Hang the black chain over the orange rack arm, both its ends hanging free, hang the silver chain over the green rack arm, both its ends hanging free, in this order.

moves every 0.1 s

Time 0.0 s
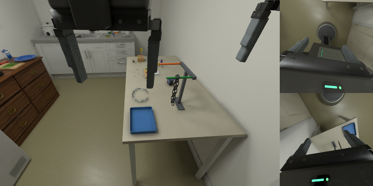C536 R567523306500600500401500515110e587467245 L490527294500600500599500485110e427466269 E508536

hold
B503500504
B510500515
B519501530
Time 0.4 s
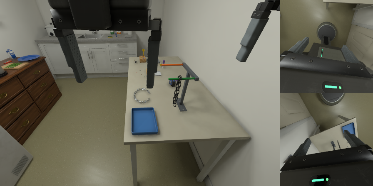C536 R567522306500600501401500515110e587467245 L490527294500600500599500485110e427466270 E508536

R499501505 B527501545
L498502506 B535502555
B541502564
L498500502 B544503569
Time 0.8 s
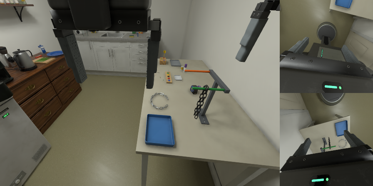C536 R567523306500600500401500515110e587467241 L490527294500600500599500485110e427466268 E508536

R498500500 B545503572
B544503569
B541503564
B537502558
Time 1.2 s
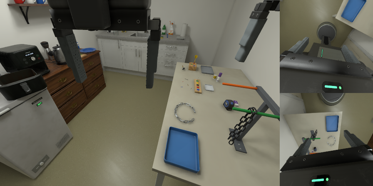C536 R567523306500600500401500515110e587467241 L490527294500600500599500485110e427466268 E508536

B530501545
B522501533
B512501520
R501498495
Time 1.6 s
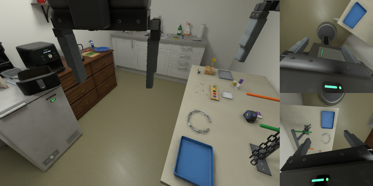C536 R567523306500600500401500515110e586467244 L490527294500600499599500485110e426466267 E508536

R502498494 L501499495
hold
L501500500
hold
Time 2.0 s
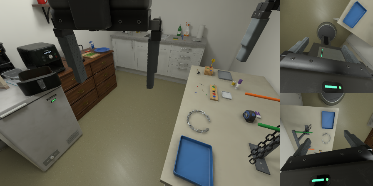C536 R567522306500600500401500515110e587467246 L490527294500600500599500485110e426466269 E508536

hold
hold
hold
hold
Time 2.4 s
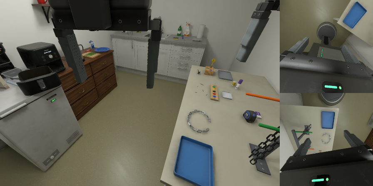C536 R567523306500600500401500515110e587467245 L490527294500600500599500485110e427466269 E508536

R500500500
B500500500 E499500
E484500
E456499
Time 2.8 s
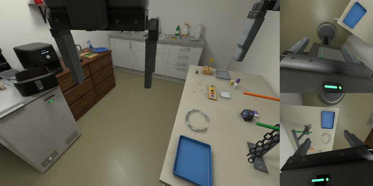C536 R565523308500600500401500512110e586467248 L488527293500600500599500488110e425466266 E507536

E422498
E396497
E386497
E395497
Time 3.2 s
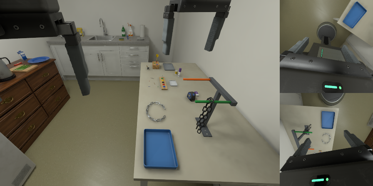C535 R531523326500600500403500476110e573467277 L465527284500600500597500525110e416466237 E486536

E423498
hold
hold
hold
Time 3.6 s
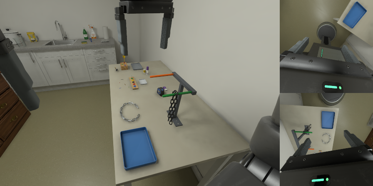C535 R505523330500600500413500451110e557467295 L451527273500600500587500549110e417466214 E470535

hold
hold
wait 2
R505504503500491499496e504499495
R509510508500482498489e506499495
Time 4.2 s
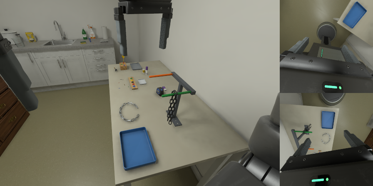C535 R504523331500600500414500450110e557467294 L451527273500600500587500549110e417466214 E470535

R514516512501472497500e510500499
R518519515501465497493e513502504
R520521516501462497500e515505511
R520521517501461497493e515506514
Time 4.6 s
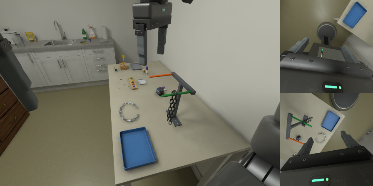C535 R512531337504600502448504414092e562468296 L451527273500600500587500549110e417466214 E470535

R519521518501461496500e515508517
R519521517501461496492e515509517
R518522516501461496500e517511519
R519521517501461496493e518511517
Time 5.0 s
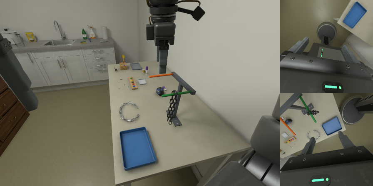C535 R520540344507600507503506400077e569472303 L451527273500600500587500549110e417466214 E470535

R519521517501461496500e518512516
R519522517501460496493e520514518
R518521517501461496500
R518521517501461496492e522517518
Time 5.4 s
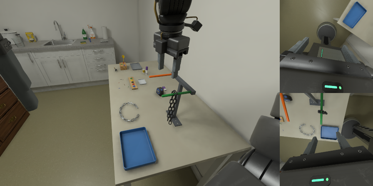C535 R527549351507599512557506418063e577477310 L451527273500600500587500549110e417466214 E470535

R518521517501461497500e523519517
R518521517501461497492e523518514
R518522516501460496500e523521517
R517523516501461496500
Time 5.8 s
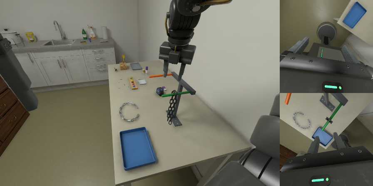C535 R534557357505599516589503455047e587485317 L451527273500600500587500549110e417466214 E470535

R516524517502462498500
R516526516503463499500e530531514
R514523513503469500500e527530513
R510517509502478500497e519521508
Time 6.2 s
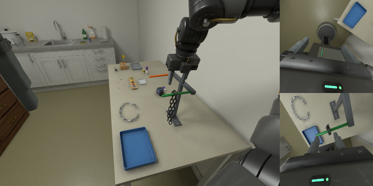C535 R541568364498598519600501508047e599497323 L451527273500600500587500549110e417466214 E470535

R505509504501488500497
R500503500500496500497
hold
R499499500
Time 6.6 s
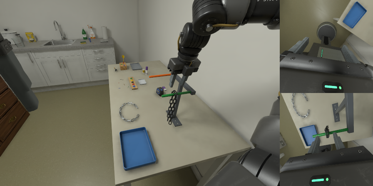C535 R543571366495598520597500523044e601500324 L451528273500600500587500549110e417466214 E470535

hold
hold
hold
hold
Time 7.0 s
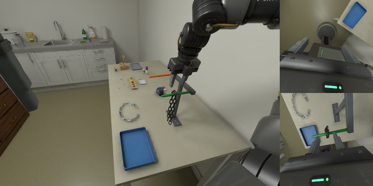C535 R543571366495598520597501523044e601500324 L451528273500600500587500549110e416466214 E470535

hold
hold
R500508499501500500495
R501516499501500499494e502511508
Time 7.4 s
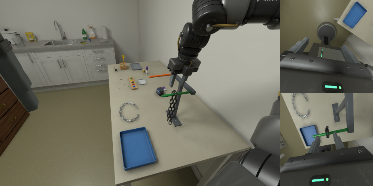C535 R543572366495598520597500523044e601500324 L451528273500600500587500549110e417466214 E470535

R501519500
R501517500
R500515500
R500513499
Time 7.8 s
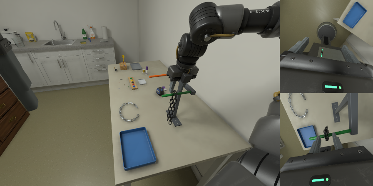C535 R543580366496598521597499523038e602504327 L451527273500600500587500549110e417466214 E470535

R500507499
hold
hold
R499500500500500500462
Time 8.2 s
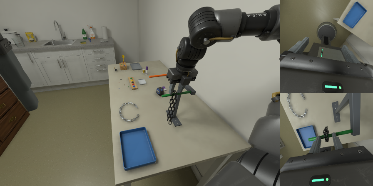C535 R543581366496598521597499523038e602505328 L451527273500600500587500549110e417466214 E470535

hold
R500500500
hold
hold
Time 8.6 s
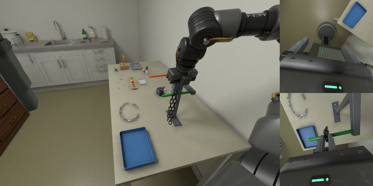C535 R543581366496598521597499523012e602506328 L451527273500600500587500549110e417466214 E470535

hold
hold
R500496500
R500494500
R499494499
